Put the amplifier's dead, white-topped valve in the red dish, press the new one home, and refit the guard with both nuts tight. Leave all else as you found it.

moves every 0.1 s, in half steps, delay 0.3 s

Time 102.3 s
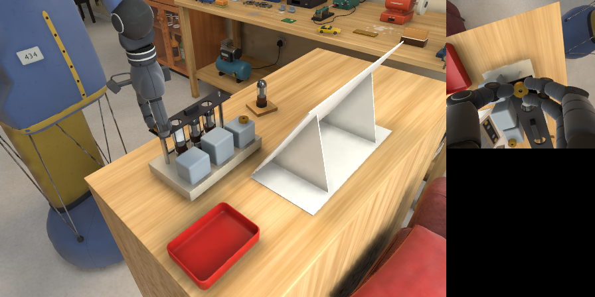C540 R455612405500600501441500581015t500477658i515515660m485514660e357485368

R498496502500398500500
R500496502500402500500e500476526
R500498502500400498500
R500496502500398498500e500474528
R498496502500400500500
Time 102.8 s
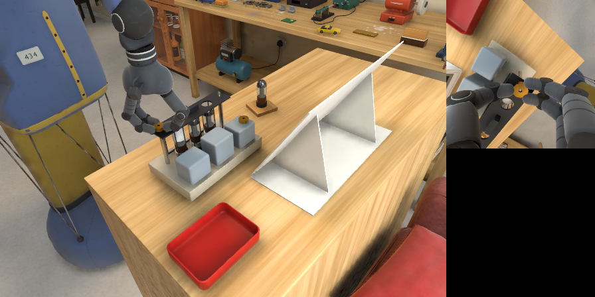C540 R455612405499600500400499501014t500477658i515515660m485514660e357478375

R500496502500402500500
R500498502500400500500e502478532
R498496502500400500500
R498496504500398500500e504476536
R500498502500398500500
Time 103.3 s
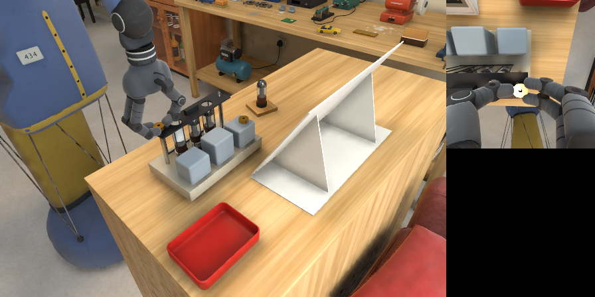C540 R455612405500600500440500420014t500477658i515515660m485514660e357471384

R500496502500400500500e504478536
R498496502500414500500
R498492502500452500500e500496506
R498492502500484500500e500508486
Re500508486
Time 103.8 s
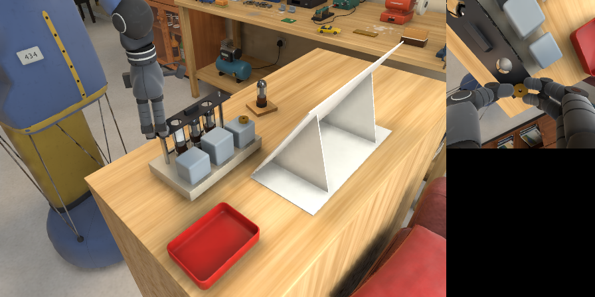C540 R455612405500600499530499405014t500477658i515515660m485514660e358464395

hold
hold
R500486504500502500500e496504490
R500472504500506500500e490508478
R502460502500528500500e486526450
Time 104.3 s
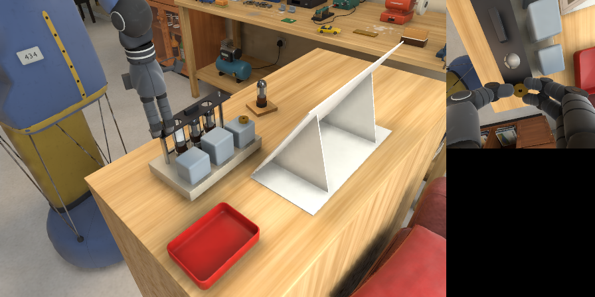C540 R455611405500600500543500410014t500477658i515515660m485514660e357464393

R508458498500552500500e492552422
R520466488500574500500e508578406
R532474478500590500500e522570430
R542486470500598502500
R550492468498596502500
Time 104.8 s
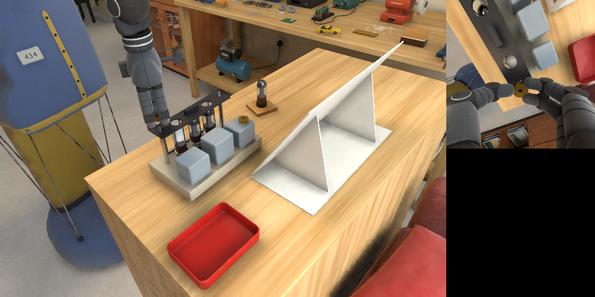C540 R456603404501600500517500402014t500477658i515515660m485514660e354474378

R552498468498596500500
R548502468498596500500
R536516470498596500500
R528530480498592500500e532550480
R514554492498568500500e526550476
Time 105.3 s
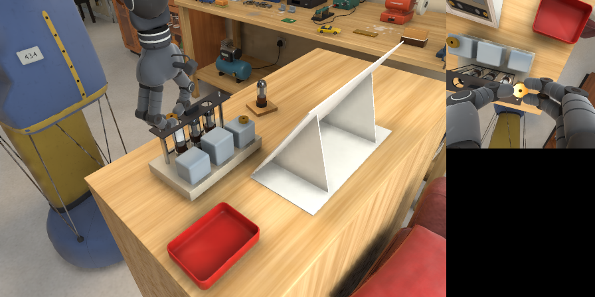C540 R468601395500600501433500426014t500477658i515515660m485514660e364486371

R506572500498542498500e524554474
R500574502498520498500e520552474
R498564502500506500500e516542482
R498546504
R498530504
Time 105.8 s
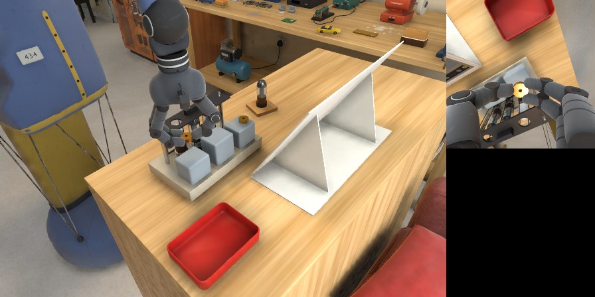C540 R474615391500600500402500481014t500477658i515515660m485514660e370499365

R500512502
R500502502
hold
hold
Rt500504498i500497498m500497499
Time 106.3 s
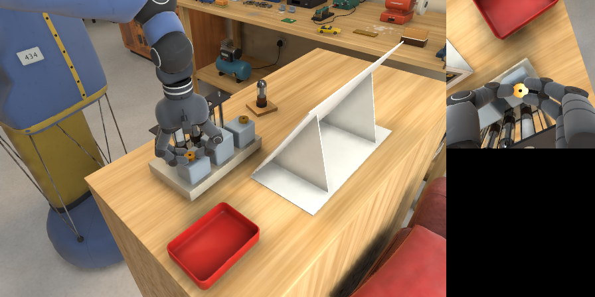C540 R474624391500600500402500482014t500477658i515515660m485514660e372503363

Rt500499500i500499500m500499500
Rt500498500i500501500m500501500
Rt500497500i500503500m500503500
Rt500497500i500504500m500504500
Rt500493501i500511500m500512500
Rt500493502
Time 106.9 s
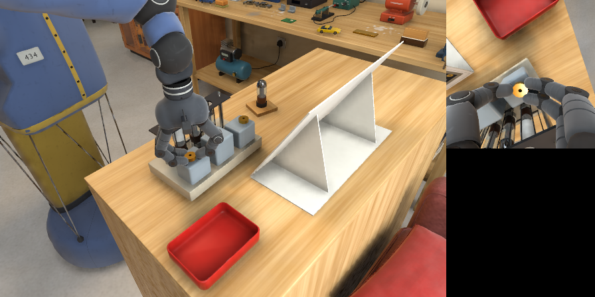C540 R474624391500600500402500482018t500475659i515516660m485515660e372503363

Rt500494501
Rt500496501i500502500m500503500
Rt500497500
hold
Rt500499500
